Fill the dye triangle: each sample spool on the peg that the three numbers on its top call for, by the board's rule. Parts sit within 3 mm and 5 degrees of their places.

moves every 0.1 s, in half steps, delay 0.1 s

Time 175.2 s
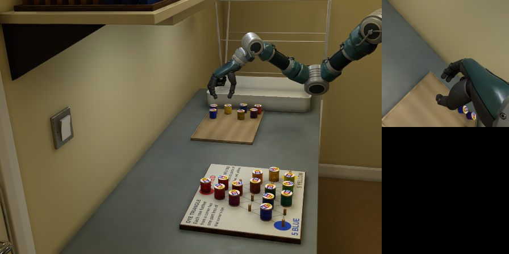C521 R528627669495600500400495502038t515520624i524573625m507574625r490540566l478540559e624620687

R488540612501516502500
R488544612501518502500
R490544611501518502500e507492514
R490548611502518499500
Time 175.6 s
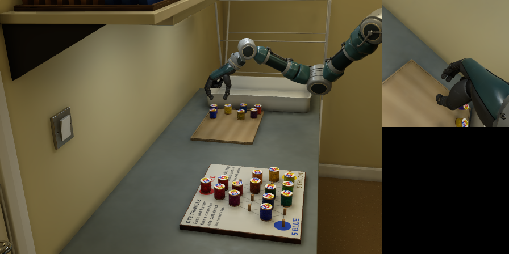C521 R525636692495600500401495514038t515520624i524573625m507574625r490540566l478540559e628621689

R489548609502518499500
R488546599501518502500
R491542583501516502500
R494536557501514502500
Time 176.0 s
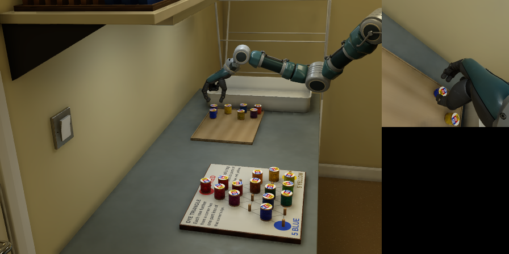C521 R522645713495600501403495525038t515520624i524573625m507574625r490540566l478540559e627618691

R498526535503512501500
R500514513
R502504504
hold
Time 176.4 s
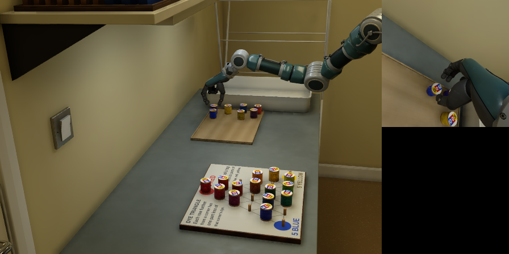C521 R522650720495600502405495532038t515520624i524573625m507574625r490540566l478540559e626618691

hold
hold
R501498497
R500496496
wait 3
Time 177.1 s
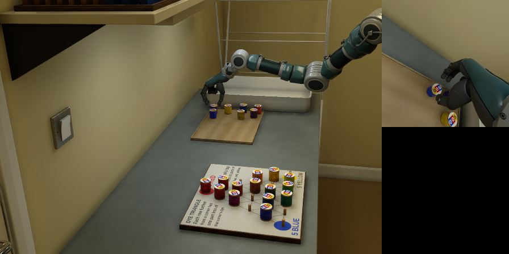C521 R521650720495600502405494531038t515520624i524573625m507574625r490540566l478540559e626618691

R504516498
R502532499
R504544498
R502538499
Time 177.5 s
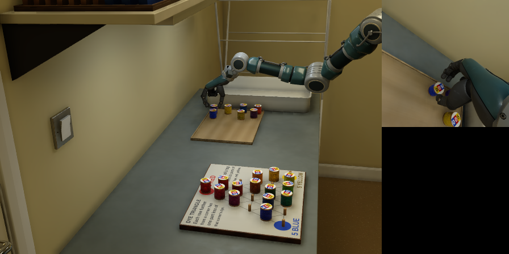C521 R521654720495600502405495532038t515520624i524573625m507574625r490540566l478540559e626619690

R504530498
R502518499
hold
hold
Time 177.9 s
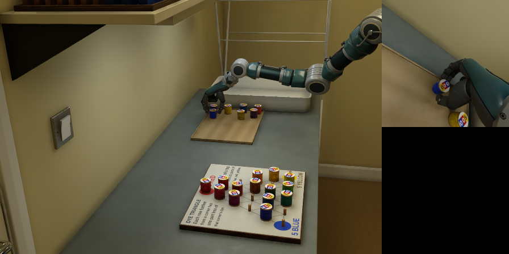C521 R521660720495600502405495531038t515520624i524573625m507574625r490540566l478540559e626620689

hold
Rt500502500i500498500m500497500
R504498498500498500500t500508500i500492500m500491500
Rt500511500i500489500m500488500
R502498499500496500500t500502500i499499500m500499499
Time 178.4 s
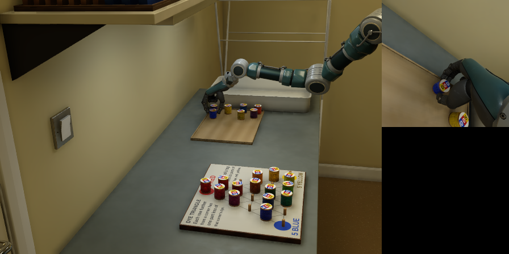C521 R521660720495600502405495531028t515525624i524568625m507568626r490540566l478540559e626620689

Rt500506498i499499499m500499498r500500498l501500499
R502496499t501512497i499497499m499496498r500500497l501500497
R501480497t501513497i499494499m499494498r500500497
R503456496500498500500t501512497i499493498m500493498r500500497l500500498
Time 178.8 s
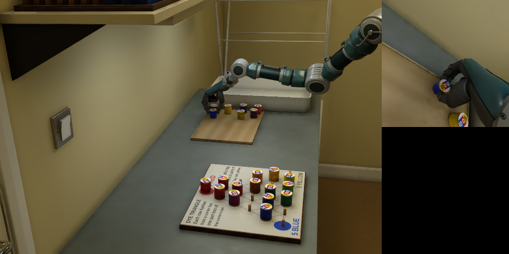C521 R521660720495600502405495529025t515527624i524568625m506567625r490540564l479540557e626620689

R503428492500492500500t501512497i499492498m500492498r500500497l500500498
R506412481500486500500r500500497l500501498
R511422447500482500500m500493498r500500497l501501498
R516446413500482500500
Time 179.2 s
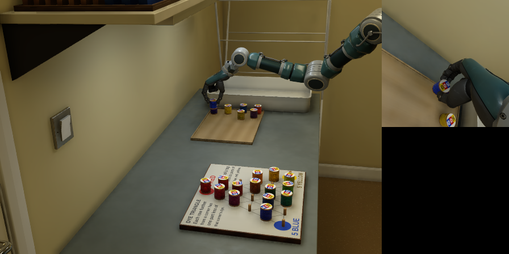C521 R522646717495600502403495523024t516527624i523567625m506566625r490540560l479540554e626617692

R521476388500482500500t500513497r500501497l500501498
R522490381500482500500
R521498379497482499500
R522500381497482499500i499494499m500494498r499501499l500501499
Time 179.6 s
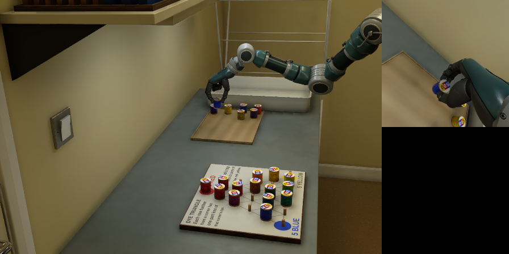C521 R526641696494600502401494511024t515527624i524567625m506566625r490541557l479541552e630621690

R522500381499482498500
R522500381500482500500
R519498380498482501500r500502499e498512483
R522500381498482501500
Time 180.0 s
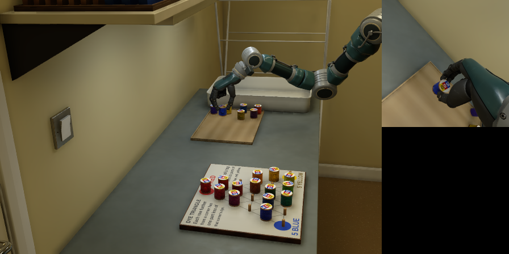C521 R530641672494600501400494499024t515527624i523567625m506566625r490542557l478542551e632625686

R522498381500482500500
R522498381500482500500
R522498381499482498500
R522500381497482499500
